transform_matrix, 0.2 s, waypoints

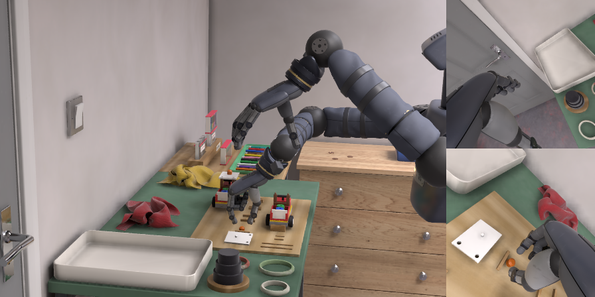R 577 -12 893, 0 0 -100, 100 0 0, 13, tips 15 27 124, 15 67 126, 6 43 74, -10 41 66, -22 39 59. L 520 390 1200, 0 0 -100, -100 0 0, 96, tips 15 12 123, 21 -106 124, 4 -106 125, -13 -107 122, -28 -104 102. Camera 533 1865 1550, 5 -97 -24, -100 -6 2
right matrix: -0.003 1.000 -0.001 0.577 1.000 0.003 0.003 -0.012 0.003 -0.001 -1.000 0.893; gripper: 0.013; thumb: 0.015 0.027 0.124; index: 0.015 0.067 0.126; middle: 0.006 0.043 0.074; ring: -0.010 0.041 0.066; little: -0.022 0.039 0.059
left matrix: 0.000 -1.000 0.000 0.520 -1.000 0.000 0.000 0.390 0.000 0.000 -1.000 1.200; gripper: 0.096; thumb: 0.015 0.012 0.123; index: 0.021 -0.106 0.124; middle: 0.004 -0.106 0.125; ring: -0.013 -0.107 0.122; little: -0.028 -0.104 0.102

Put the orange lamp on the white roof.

right matrix: -0.002 1.000 -0.001 0.578 1.000 0.002 0.003 -0.012 0.003 -0.001 -1.000 0.888; index: 0.015 0.066 0.125; little: -0.022 0.040 0.059
left matrix: -0.001 -1.000 -0.001 0.520 -1.000 0.001 0.000 0.390 0.000 0.001 -1.000 1.200
